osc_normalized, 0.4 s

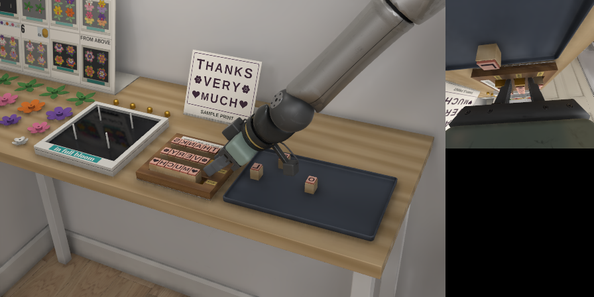R 683 -129 36, 71 -1 -71, 1 100 0, 35. Base. Camera 205 720 705, 40 -74 -55, -89 -45 -4

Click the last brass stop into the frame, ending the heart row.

[-0.005, -0.001, 0.043, 0.000, 0.000, 0.000, 0.37, 0.000, 0.000, 0.000]
